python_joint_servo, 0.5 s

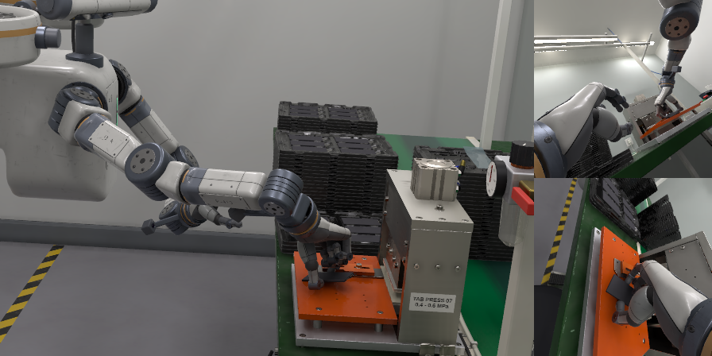R joints 70 48 -27 28 82 -83 -98, 554 -442 50, 30 -10 -95, 46 88 6, 22, tips 16 21 107, 17 71 107, 6 45 63, -10 42 56, -22 42 51. L joints 39 13 -92 96 -95 -54 120, 387 -187 81, 73 -67 -14, -7 14 -99, 29, tips 14 -25 124, 24 -69 125, 6 -70 125, -10 -40 66, -22 -39 59. Torso joints 412. Camera 416 -1742 620, 2 96 -29, 100 0 6
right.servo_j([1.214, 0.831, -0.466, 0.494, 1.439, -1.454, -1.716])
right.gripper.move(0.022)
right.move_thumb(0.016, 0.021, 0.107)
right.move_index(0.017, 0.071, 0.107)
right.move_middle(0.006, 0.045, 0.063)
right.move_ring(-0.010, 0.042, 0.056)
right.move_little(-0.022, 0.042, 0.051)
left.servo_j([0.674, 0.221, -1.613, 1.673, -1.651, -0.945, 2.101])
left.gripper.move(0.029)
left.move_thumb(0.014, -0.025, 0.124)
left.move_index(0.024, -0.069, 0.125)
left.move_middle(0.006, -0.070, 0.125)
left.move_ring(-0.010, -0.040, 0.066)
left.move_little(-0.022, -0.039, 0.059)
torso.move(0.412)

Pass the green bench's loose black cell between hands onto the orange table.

right.servo_j([1.209, 0.830, -0.467, 0.502, 1.439, -1.452, -1.711])
right.gripper.move(0.028)
right.move_thumb(0.015, 0.017, 0.107)
right.move_index(0.017, 0.075, 0.107)
right.move_middle(0.006, 0.046, 0.062)
right.move_ring(-0.011, 0.042, 0.056)
left.gripper.move(0.030)
left.move_thumb(0.015, -0.025, 0.124)
left.move_little(-0.021, -0.039, 0.058)
